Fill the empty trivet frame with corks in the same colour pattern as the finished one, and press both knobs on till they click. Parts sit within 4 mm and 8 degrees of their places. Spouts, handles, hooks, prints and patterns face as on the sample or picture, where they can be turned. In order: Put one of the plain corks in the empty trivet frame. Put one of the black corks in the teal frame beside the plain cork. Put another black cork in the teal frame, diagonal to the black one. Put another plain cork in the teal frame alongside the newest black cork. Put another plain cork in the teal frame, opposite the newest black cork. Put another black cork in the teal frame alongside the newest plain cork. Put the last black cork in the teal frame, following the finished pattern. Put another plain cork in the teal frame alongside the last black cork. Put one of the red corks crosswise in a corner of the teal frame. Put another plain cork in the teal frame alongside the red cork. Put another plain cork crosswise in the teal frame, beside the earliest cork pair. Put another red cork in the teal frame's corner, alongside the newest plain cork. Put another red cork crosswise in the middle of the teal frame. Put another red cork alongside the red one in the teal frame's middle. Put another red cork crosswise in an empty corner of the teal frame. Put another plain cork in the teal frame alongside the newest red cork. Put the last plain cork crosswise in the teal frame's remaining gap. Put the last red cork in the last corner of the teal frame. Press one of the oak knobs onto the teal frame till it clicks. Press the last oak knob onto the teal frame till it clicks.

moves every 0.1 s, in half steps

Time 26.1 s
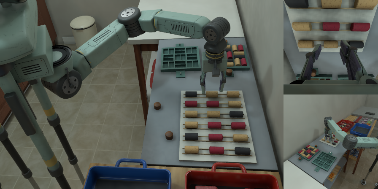C542 R547689457500600500401500511054e474639510

R498522501
R500514500
hold
R500502500
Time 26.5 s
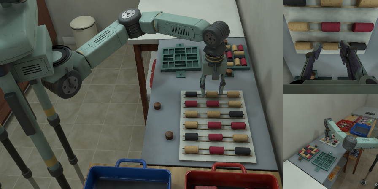C542 R547691457500600500401500511054e474640510

R500500500500500500487
hold
hold
hold
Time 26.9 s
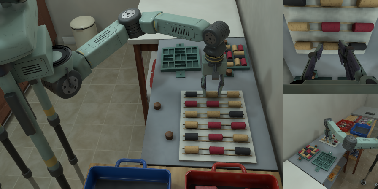C542 R547691457500600500401500511045e474640510

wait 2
R500498500500500500495
R500484500
R499466504
R494448521
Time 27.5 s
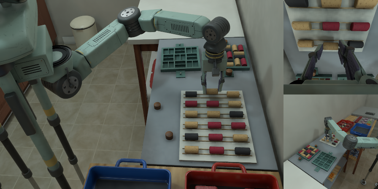C542 R547686458500600500401500511045e474639510

R488442543
R480454575
R473474600500498500500
R469490609
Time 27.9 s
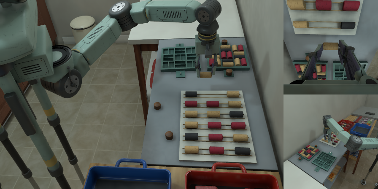C542 R542678475501600500401501510045e466635516

R470498611
R469500613
R469500615501498502500
R471500613
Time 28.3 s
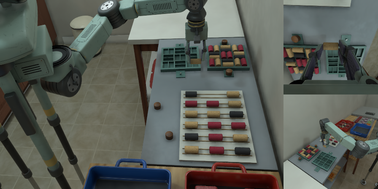C542 R536678499500600499400500509045e453636526

R471502613e445494526
R471502613e444482521
R470500611502498499500e453488518
R469500613e457498517
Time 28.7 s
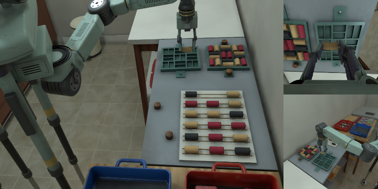C542 R530678523500600500400500509045e442634531

R469504609
R474512597
R479522579
R489530547
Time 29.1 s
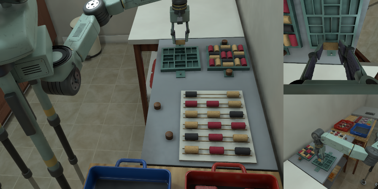C542 R524681541500600500400500508045e436636533

R495530520
R499520504
R500512500500498500500
hold
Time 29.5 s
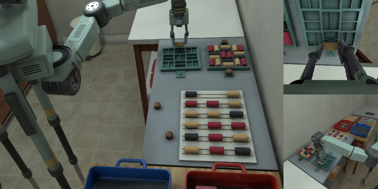C542 R524685543500600500400500508045e435639534

hold
hold
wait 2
R500508500
R500516500
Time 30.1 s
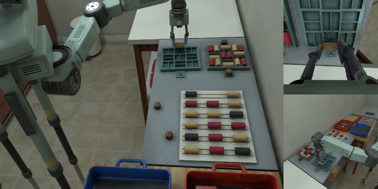C542 R524686543500600500400500508045e435639534

R501520502
R501520502
R500516500
R500512500500500500510
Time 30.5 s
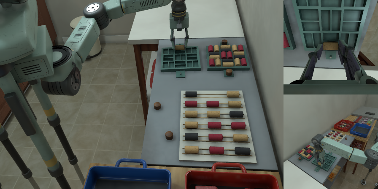C542 R524690543500600500400500508045e435641535

R500508500500500500507
hold
hold
R500496500
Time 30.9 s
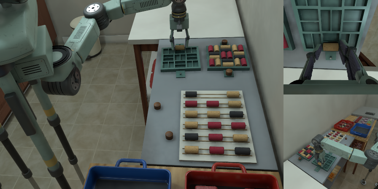C542 R524691543500600500400500508052e435642535

R500484500
R501474502500500500477
R501480502
R500490500
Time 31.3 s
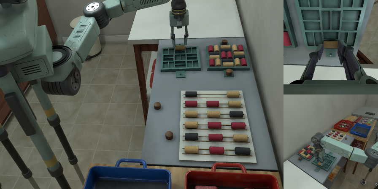C542 R524687543500600500400500508042e435640534

R499500498499500498500
R499504498501500496500
R500508500
R501510502
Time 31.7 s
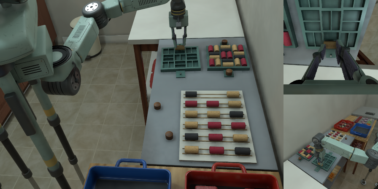C542 R524688543502600500400502508029e434640535

R500514500
R500518500
R500522500
R500526500
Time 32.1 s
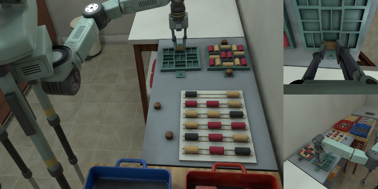C542 R524690543502600500400502507029e434641535

hold
hold
R500498500
R499480496498502501525
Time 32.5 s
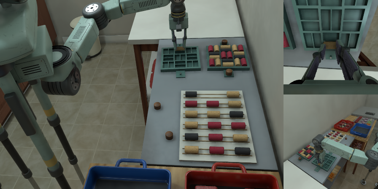C542 R524690543502600500400502508029e434641535

R500458477
R501450454
R503464424
R505482403501502502500
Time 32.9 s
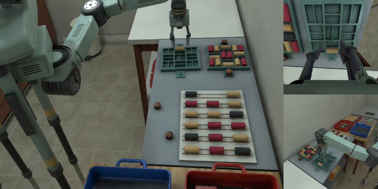C542 R525682531502600500400502508054e434637534

R504496393
R505500390
R505500390
R503500391498502501500
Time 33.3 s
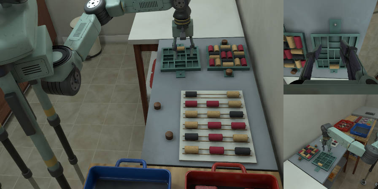C542 R525682508502600501400502509054e438635532

R504500393
R503500391
R505500390499502502500
R505500390
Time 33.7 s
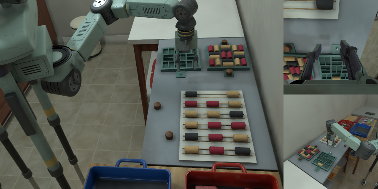C542 R526681485501600500401501511054e446633528

R504500393
R503502395
R502506408
R503510426500502500500
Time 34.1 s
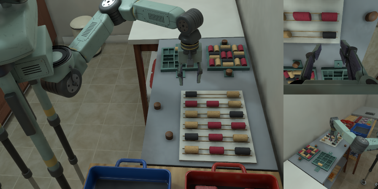C542 R527682464500600500401500511054e456630522

R503514453
R502518479
R500516494498500501500
R500510500
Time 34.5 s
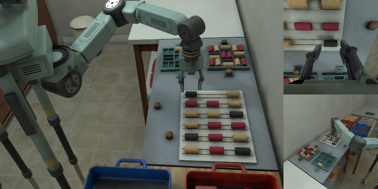C542 R527685460500600500401500511054e460631520

hold
hold
hold
R501508502
R501518502500502500500
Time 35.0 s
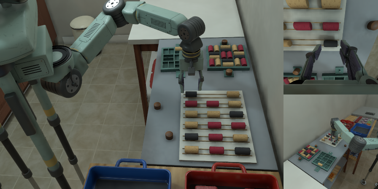C542 R527686460500600500401500511054e460632520

R501522502
R500522500
R500516500
R500512500
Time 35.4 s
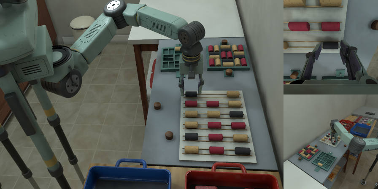C542 R527691460500600500401500512054e460634520

hold
hold
R500500500500500500487
hold
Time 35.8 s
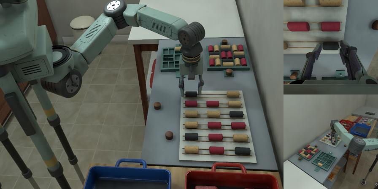C542 R527691460500600500401500512053e460634520

hold
hold
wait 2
R500496500500500500495
R500482500
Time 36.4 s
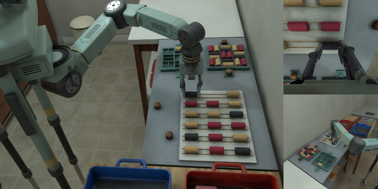C542 R527691460500600500401500512045e460634520

R501466504
R499448523
R497440547
R496452578500498500500
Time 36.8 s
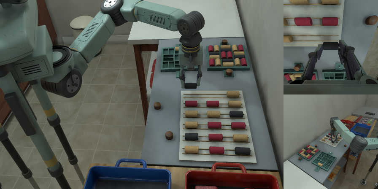C542 R527681465500600500401500512045e457630521

R495474604
R494494614500498500500
R495500618500498500500
R495500618
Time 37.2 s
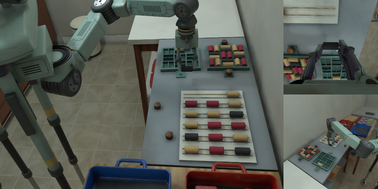C542 R526678487500600499401501511045e446631528

R495500618502498501500
R495500618
R494500616502498499500
R494502616
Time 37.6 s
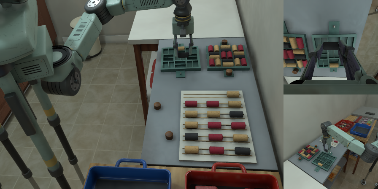C542 R525678512500600500400500510045e438634532

R494504614500496500500
R496512601
R496522580
R498528551
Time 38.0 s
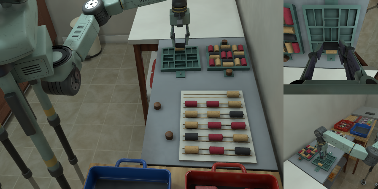C542 R524680534500600499400500508045e435637534

R500530521
R501522504
R502512499
hold
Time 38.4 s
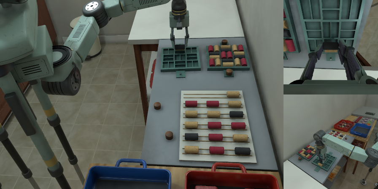C542 R524685537500600500400500508045e435639534

R499502498
hold
R500500500
R500500500
R500508500
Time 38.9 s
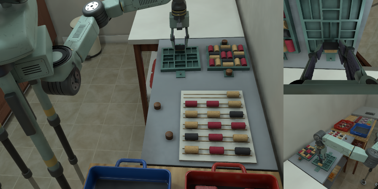C542 R524685536500600500400500508045e435639534

R500516500
R500520500
R500520500
R500518500
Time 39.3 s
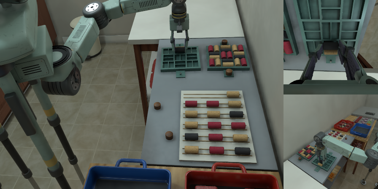C542 R524688536500600500400500508045e434641535

R500514500500500500510
R500506500500500500507
R500506500
hold
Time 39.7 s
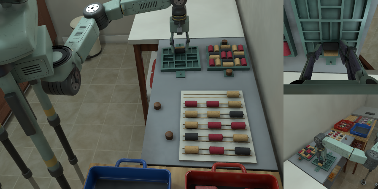C542 R524691536500600500400500508052e434642535

R500496500
R500484500
R499476498500500500477
R499480498
